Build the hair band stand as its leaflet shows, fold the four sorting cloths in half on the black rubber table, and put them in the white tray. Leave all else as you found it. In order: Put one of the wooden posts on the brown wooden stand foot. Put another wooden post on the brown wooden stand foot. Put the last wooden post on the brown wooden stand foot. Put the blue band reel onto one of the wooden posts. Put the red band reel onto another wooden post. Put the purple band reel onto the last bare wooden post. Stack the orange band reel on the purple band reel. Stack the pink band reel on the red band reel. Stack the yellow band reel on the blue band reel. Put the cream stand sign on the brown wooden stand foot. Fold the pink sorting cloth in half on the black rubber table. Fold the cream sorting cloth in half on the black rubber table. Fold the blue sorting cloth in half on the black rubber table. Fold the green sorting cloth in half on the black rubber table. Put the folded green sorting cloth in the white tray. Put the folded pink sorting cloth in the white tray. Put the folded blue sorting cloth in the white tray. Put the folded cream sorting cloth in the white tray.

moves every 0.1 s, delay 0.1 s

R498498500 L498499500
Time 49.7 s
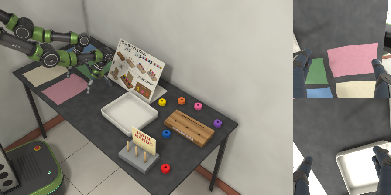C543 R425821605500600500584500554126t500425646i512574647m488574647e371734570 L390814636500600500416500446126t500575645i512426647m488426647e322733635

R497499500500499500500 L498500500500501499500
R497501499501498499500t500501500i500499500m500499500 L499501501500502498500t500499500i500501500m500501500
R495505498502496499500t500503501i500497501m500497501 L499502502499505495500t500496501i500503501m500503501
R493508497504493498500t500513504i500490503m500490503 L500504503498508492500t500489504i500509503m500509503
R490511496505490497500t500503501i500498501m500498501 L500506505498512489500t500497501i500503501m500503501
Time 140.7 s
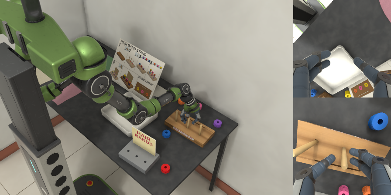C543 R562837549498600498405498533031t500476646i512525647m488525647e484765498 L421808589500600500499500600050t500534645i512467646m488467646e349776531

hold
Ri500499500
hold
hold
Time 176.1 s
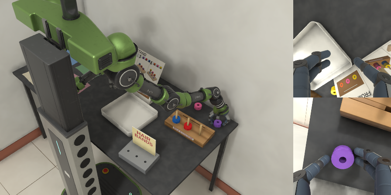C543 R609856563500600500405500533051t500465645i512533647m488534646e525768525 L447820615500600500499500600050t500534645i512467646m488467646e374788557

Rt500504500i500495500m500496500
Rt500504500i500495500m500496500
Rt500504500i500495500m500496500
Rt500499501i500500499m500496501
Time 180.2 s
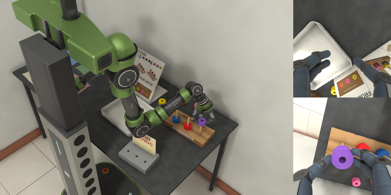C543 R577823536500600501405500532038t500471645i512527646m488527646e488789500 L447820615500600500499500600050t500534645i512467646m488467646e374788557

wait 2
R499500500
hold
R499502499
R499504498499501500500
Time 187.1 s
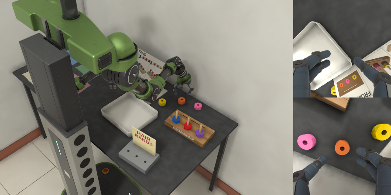C543 R558840613500600500402500521062t500460645i512539647m488539646e500771541 L447820615500600500499500600050t500534645i512467646m488467646e374788557

R499509499
hold
hold
hold
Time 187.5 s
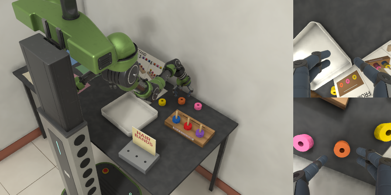C543 R557843613500600500402500521062t500460645i512539647m488539646e500771542 L447820615500600500499500600050t500534645i512467646m488467646e374788557

hold
R500499499
hold
hold
R501499499
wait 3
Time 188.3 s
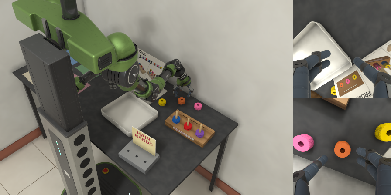C543 R558844613500600500402500521062t500460645i512539647m488539646e500771542 L447820615500600500499500600050t500534645i512467646m488467646e374788557

R500500499500498500500
R499501499500496500500
R499504499500491500500
R499507499500487500500
R499510499500483500500
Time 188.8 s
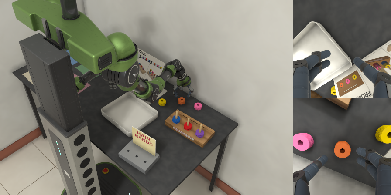C543 R558844613500600500401500515062t500460645i512539647m488539646e500771541 L447820615500600500499500600050t500534645i512467646m488467646e374788557

R499513500500481500500m500499500
R499516499500483500500
R499518499501486500500t500501500i500499500
R499518499
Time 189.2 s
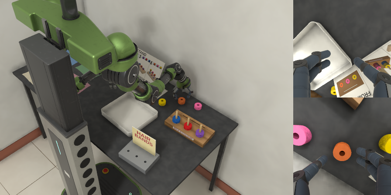C543 R558849613500600499400500496062t500460645i512539647m488539646e500773539 L447820615500600500499500600050t500534645i512467646m488467646e374788557

R500518499
R500514500
R500511499
hold
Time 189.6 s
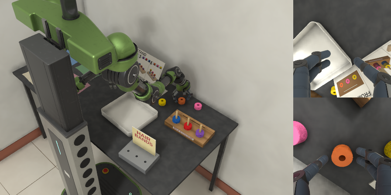C543 R558854613500600500400500491061t500461645i512538647m488538646e500773539 L447820615500600500499500600050t500534645i512467646m488467646e374788557

hold
hold
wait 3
Rt500505500i500495500m500495500
hold
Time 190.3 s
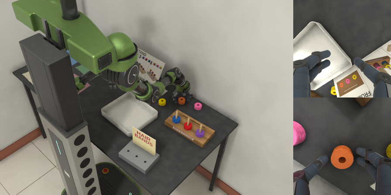C543 R558856613500600500400500491060t500461645i512538647m488538646e500772540 L447820615500600500499500600050t500534645i512467646m488467646e374788557

Rt500505500i500495500m500495500
Rt500505500i500495500m500495500
Rt500505500i500495500m500495500
Rt500505500i500495500m500495500
Rt500505500i500495500m500495500
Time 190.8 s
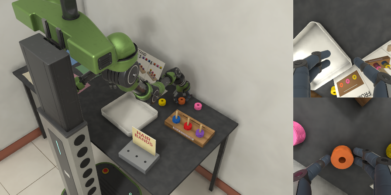C543 R558856613500600500400500491047t500468645i512532647m488532646e500772540 L447820615500600500499500600050t500534645i512467646m488467646e374788557

Rt500505500i500495500m500495500
Rt500499500i500495500m500501500
Rt500502500i500498500m500499500
Rt500506499i500496499m500495499
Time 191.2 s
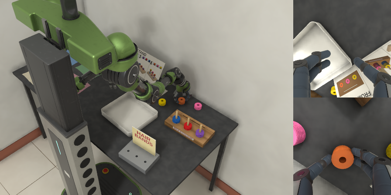C543 R558855613500600500400500491041t500470646i512527647m488529647e500772540 L447820615500600500499500600050t500534645i512467646m488467646e374788557

Rt500511497i500494498m500492498
Ri500493498
Rt500507498i500495498m500494499
hold
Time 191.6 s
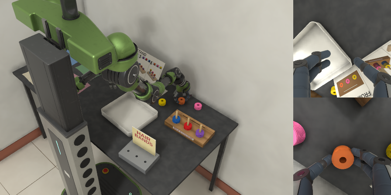C543 R558856613500600500400500491038t500472645i512527647m488529646e500772540 L447820615500600500499500600050t500534645i512467646m488467646e374788557

Ri500494499
hold
Rt500507499m500493499
Rt500508498i500493498
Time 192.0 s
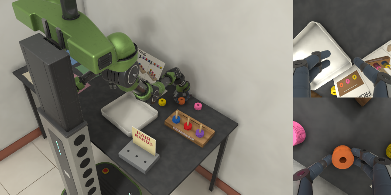C543 R558856613500600500400500491038t500472645i512527647m488529647e500772540 L447820615500600500499500600050t500534645i512467646m488467646e374788557

R500497499
R500495499
R500489499
R500481498
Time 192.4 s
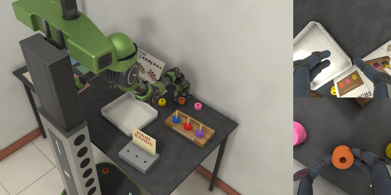C543 R558855613500600500400500491038t500472645i512527646m488528647e500773539 L447820615500600500499500600050t500534645i512467646m488467646e374788557

R501473495500500499500
R503466491
R506464483499501499500
R510464472499504500500
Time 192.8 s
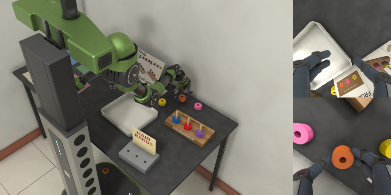C543 R558847612500600500400500491038t500472645i512527646m488528647e499775536 L447820615500600500499500600050t500534645i512467646m488467646e374788557

R514466461499506500500
R516467454500507500500m500493498
R517468449500507500500t500510498i500492498m500492498
R517468448500507500500
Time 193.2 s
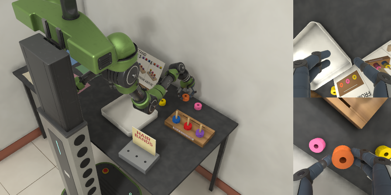C543 R563836600501600500400501497038t500472645i512526646m488528647e497779529 L447820615500600500499500600050t500534645i512467646m488467646e374788557

R518468447500508500500
R518468447500508500500
R518469447499508501500
R517470446499508501500
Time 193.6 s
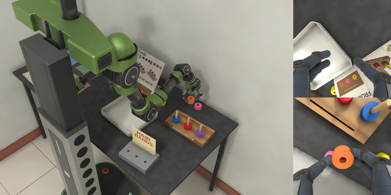C543 R568826584501600500400501505038t500473645i512526646m488528646e496783520 L447820615500600500499500600050t500534645i512467646m488467646e374788557

R516475445499508500500
R512482442500510500500
R510489439500511500500
R508494437500512500500
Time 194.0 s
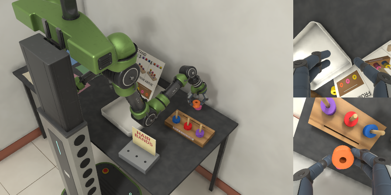C543 R573819567500600500401500515038t500473645i512526646m488528646e496785513 L447820615500600500499500600050t500534645i512467646m488467646e374788557

R507497439499511500500
R506498443499510500500
R505500449499507500500
R504501455
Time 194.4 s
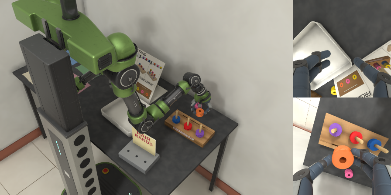C543 R576818548500600500403500526038t500473645i512526646m488528646e493788505 L447820614500600500499500600050t500534645i512467646m488467646e374788557

R503504464
R502507473
R501511483
R500512490
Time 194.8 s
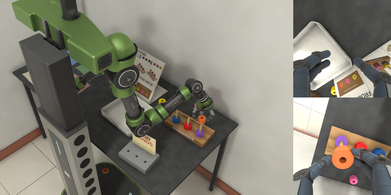C543 R577820537500600500404500528038t500473645i512526646m488528646e489789500 L447820614500600500499500600050t500534645i512467646m488467646e374788557

R499512495
R499509498
R500506499
hold
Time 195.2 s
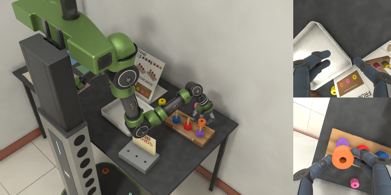C543 R577823536500600499404500528038t500473645i512526646m488528646e488789499 L447820615500600500499500600050t500534645i512467646m488467646e374788557

hold
hold
R499499500
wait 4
R498499500
hold
hold
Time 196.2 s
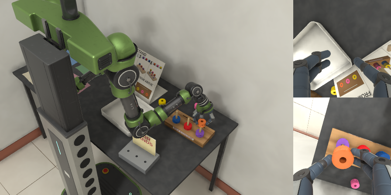C543 R577824536500600499404500528038t500473645i512526646m488528646e488789499 L447820615500600500499500600050t500534645i512467646m488467646e374788557

hold
R499500500
R500501499
R500502499501501500500
R500504499
R499506499
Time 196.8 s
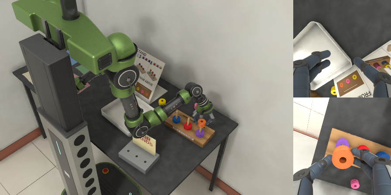C543 R577824536500600500404500528038t500473645i512526646m488528646e488789499 L447820615500600500499500600050t500534645i512467646m488467646e374788557

R499510499
R499514499
R499518499
R499522499
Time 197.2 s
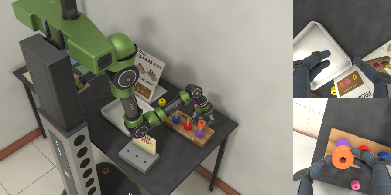C543 R577827536500600500404500529038t500473645i512526646m488528646e487789499 L447820615500600500499500600050t500534645i512467646m488467646e374788557

R499525500
R499526500
R499524500
R499518499500500499500
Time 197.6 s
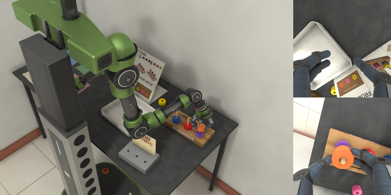C543 R577835536500600500404500529038t500472645i512527646m488528646e486789498 L447820615500600500499500600050t500534645i512467646m488467646e374788557

R499513499
hold
hold
hold
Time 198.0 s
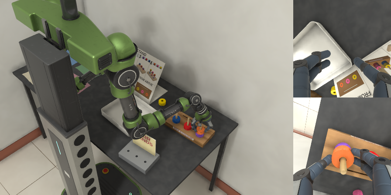C543 R577840535500600500404500529038t500472645i512527646m488529646e485790498 L447820615500600500499500600050t500534645i512467646m488467646e374788557

hold
Rt500505499i500496499m500496499
Rt500501500i500499500m500499500
Rt500498500i500501500m500501500
Rt500497500i500503500m500503500
Rt500496500i500504500m500504500
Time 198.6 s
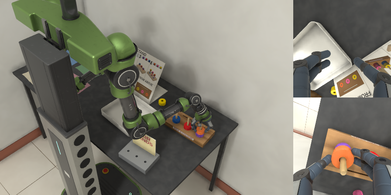C543 R577840535500600500404500529042t500470645i512528647m488530647e485790498 L447820615500600500499500600050t500534645i512467646m488467646e374788557

Rt500493500i500508500m500507500
Rm500505500
Rt500496500m500503500
Ri500502500
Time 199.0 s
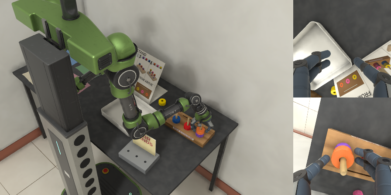C543 R577840535500600500404500529054t500464645i512535647m488536647e485790498 L447820615500600500499500600050t500534645i512467646m488467646e374788557

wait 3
R499496500
R499491500t500499500i500501500m500501500
R499483500
R499475500t500498500
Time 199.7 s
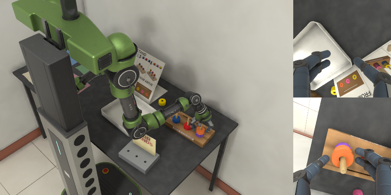C543 R577839536501600500404500529056t500463645i512536647m488536647e485790498 L447820615500600500499500600050t500534645i512467646m488467646e374788557

R499466499t500499500i500501500m500501500
R499460500t500499500i500502500m500502500
R500459503t500499500
R500462509
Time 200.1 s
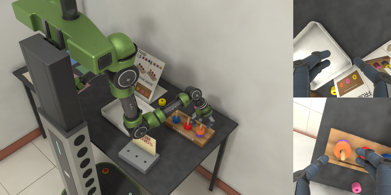C543 R577829536501600500404501529058t500462645i512537646m488537646e486789498 L447820615500600500499500600050t500534645i512467646m488467646e374788557

R501472520500499501500t500499500
R502482532500498501500t500499500i500501500m500501500
R503492544500497500500t500499500
R505498551500496500500t500499500i500501500m500501500
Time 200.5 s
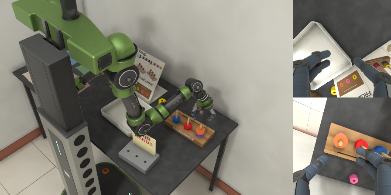C543 R578820542500600500404500528060t500461645i512538646m488538646e490788501 L447820614500600500499500600050t500534645i512467646m488467646e374788557

R505502556500496500500t500499500i500501500m500501500
R505503558500496500500t500499500i500501500m500501500
R504504559500496500500t500499500i500501500m500501500
R504504558500496500500
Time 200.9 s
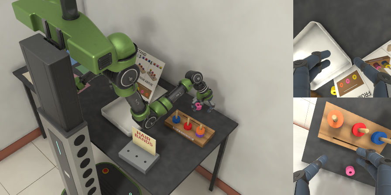C543 R580821560500600500403500524062t500460645i512539646m488539646e497786510 L447820615500600500499500600050t500534645i512467646m488467646e374788557

R504507557
R504511556501498500500
R504516555
R504520554501499500500
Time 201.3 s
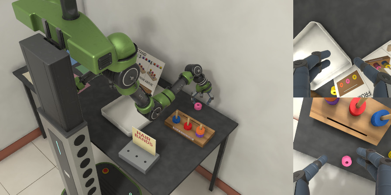C543 R581824578500600499402500521062t500460645i512539646m488539646e503781520 L447820615500600500499500600050t500534645i512467646m488467646e374788557

R503522552
R502523549
R502526540
R501528530
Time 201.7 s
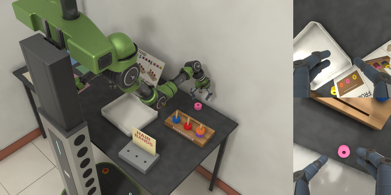C543 R583831594499600500402499520062t500460645i512539646m488539646e509774531 L447820615500600500499500600050t500534645i512467646m488467646e374788557

R500529517
R499528508
R499522503
R499516500
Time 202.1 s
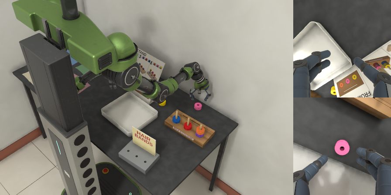C543 R583840600499600500402500520062t500460645i512539646m488539646e512768538 L447820615500600500499500600050t500534645i512467646m488467646e374788557

R500508500
hold
hold
hold
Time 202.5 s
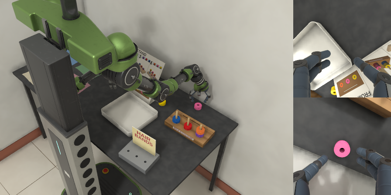C543 R583843600500600500402500520062t500460645i512539646m488539646e513767539 L447820615500600500499500600050t500534645i512467646m488467646e374788557

hold
R499501499
R499504499
R499509499
R499513499t500501500i500499500m500499500
R499518498
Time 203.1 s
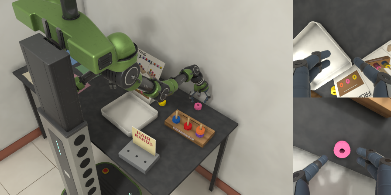C543 R583845600500600500402500520062t500460645i512539646m488539646e513767539 L447820615500600500499500600050t500534645i512467646m488467646e374788557

R499521498
R500521499500500499500
R500520499
R499515499
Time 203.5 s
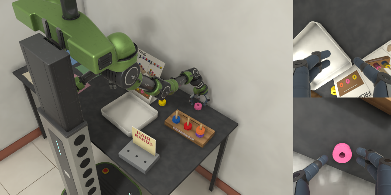C543 R583851600500600500402500520061t500460645i512539646m488539646e515765541 L447820615500600500499500600050t500534645i512467646m488467646e374788557

R499510499
R498505498
hold
R499500499
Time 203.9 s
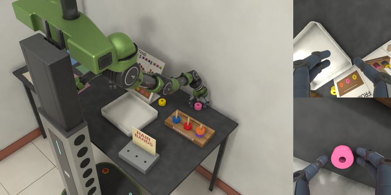C543 R583855600500600500402500520061t500460645i512539646m488539646e516762543 L447820615500600500499500600050t500534645i512467646m488467646e374788557

hold
hold
hold
Rt500504500i500496500m500496500
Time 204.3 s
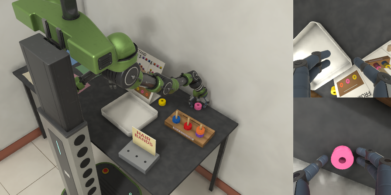C543 R583856600500600500402500520061t500460645i512539646m488539646e517761544 L447820615500600500499500600050t500534645i512467646m488467646e374788557

Rt500505500i500495500m500495500
Rt500505500i500495500m500495500
Rt500505500i500495500m500495500
Rt500505500i500495500m500495500
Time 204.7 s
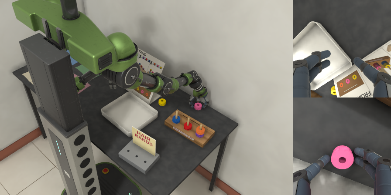C543 R583856600500600500402500520052t500465645i512534646m488534646e517761544 L447820615500600500499500600050t500534645i512467646m488467646e374788557

Rt500505500i500495500m500495500
Rt500505500i500495500m500495500
Rt500505500i500495500m500495500
Rt500499500i500495500m500499500
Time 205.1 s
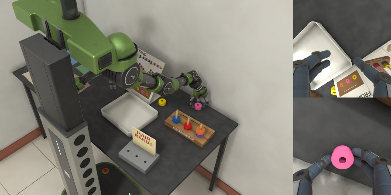C543 R583856600500600500402500520042t500470646i512529647m488529647e517761544 L447820615500600500499500600050t500534645i512467646m488467646e374788557

Rt500499500i500499500m500501500
Rt500505499i500498499m500497499
Rt500511498i500496499m500493499
Rt500513496i500493498m500491498
Rt500511497i500492498m500491498
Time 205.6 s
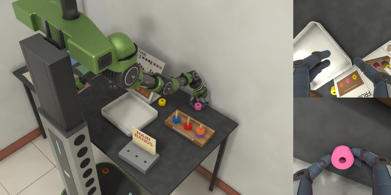C543 R583856600500600500402500520040t500471645i512527646m488529647e517761544 L447820615500600500499500600050t500534645i512467646m488467646e374788557

Ri500491498m500490498
hold
hold
R499496499
R499492498
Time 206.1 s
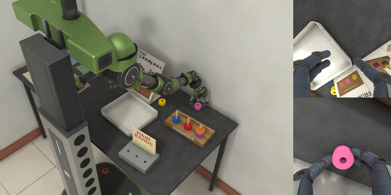C543 R583856600500600500402500520037t500473645i512527646m488528647e517761544 L447820615500600500499500600050t500534645i512467646m488467646e374788557

R498485498
R498478498
R496470495
R495465492
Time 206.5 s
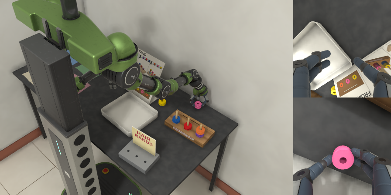C543 R583851600500600500402500520037t500473645i512527646m488528647e514765541 L447820615500600500499500600050t500534645i512467646m488467646e374788557

R492464483
R489464475
R485465466500500501500
R483464460
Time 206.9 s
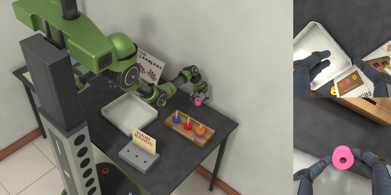C543 R581840595501600500402501520037t500473645i512527646m488528647e509772534 L447820615500600500499500600050t500534645i512467646m488467646e374788557

R482464456
R482464454
R481464454
R481465454
